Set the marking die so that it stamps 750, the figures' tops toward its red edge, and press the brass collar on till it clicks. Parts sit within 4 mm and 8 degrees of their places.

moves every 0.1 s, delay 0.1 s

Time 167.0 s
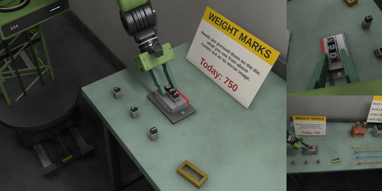C546 R520678425540571442418500443031e449533497

R502478487500499500500
R506478470500498501531
R508484457500497502500
R510491452501495503500
R510498449502494503500
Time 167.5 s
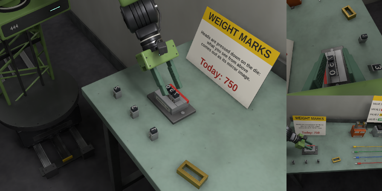C546 R523669411541572443420498440054e443533491

R510500449502493502500
R511500449503492501500
R511500448504490500500
R511499448502491500500
R512498448498492499500
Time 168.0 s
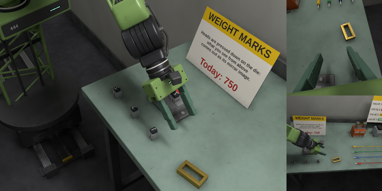C546 R529669380547576455431500428062e441545473

R512502450497493497500
R511510452498494497500
R509519465499495498500
R505525481500496500500
R503522493501497500500
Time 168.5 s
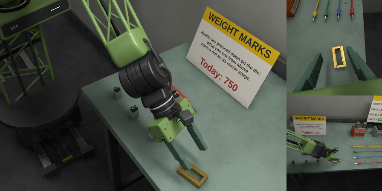C546 R534677359553574459439500421062e442561458

R502516498
R500509500
hold
hold
R500506500500500501500
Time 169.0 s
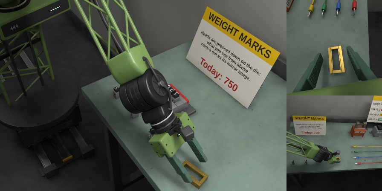C546 R534681359554574460440500420062e443564456

R500512501500500501489
R500515501
R499513501
R500511500
R500507500500500500460
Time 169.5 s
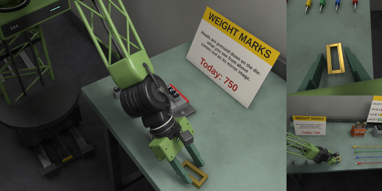C546 R534687359553574460440500420051e444567455

R500502500500500500460
R500500500500500500460
R500500500500500500490
R500498500500500500490
R500490500500500500490
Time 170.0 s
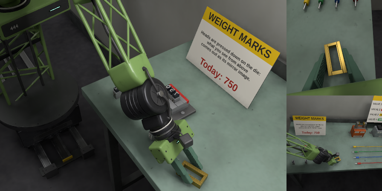C546 R534688359553574460440500420040e445568455

R499478502499501499500
R498463509499503499500
R497453519499505499500
R494459534500507500500
R492474547500508501500
